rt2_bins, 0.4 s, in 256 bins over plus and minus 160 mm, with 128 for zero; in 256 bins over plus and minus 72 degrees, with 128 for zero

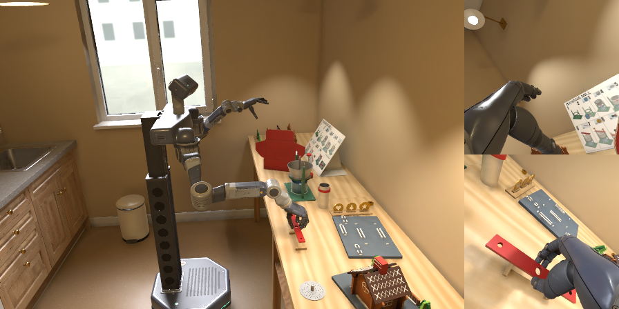R 570 -448 75, 0 1 -100, 100 2 0, 22, tips 15 27 124, 24 64 125, 6 64 126, -10 42 57, -21 41 51. L 520 418 401, 73 23 -64, -62 -18 -77, 96, tips 15 12 123, 21 -106 124, 4 -106 125, -13 -107 122, -28 -104 102. Base. Camera 256 -1721 942, 2 93 -37, 100 -4 -4

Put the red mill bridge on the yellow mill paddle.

0 116 191 160 128 128 128 235 128 128 128 128 128 128 128 128 128 128 128 128 128 128 128 128 128 128 128 128 128 0 128 128 128 128 128 128 128 128 128 128 128 128 128 128 128 128 128 128
